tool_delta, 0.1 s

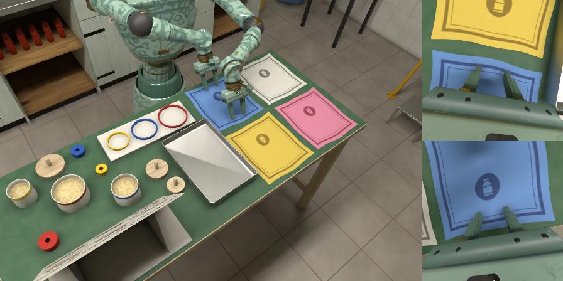R 52 1049 1116, 23 91 -35, -83 0 -56, 48. L 166 1046 942, 22 91 -36, -83 -1 -55, 48. Base. Camera 1905, 4 80 60, 100 -5 0

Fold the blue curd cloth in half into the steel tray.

R499499502500500500501 L499500504500500500500 B500500500
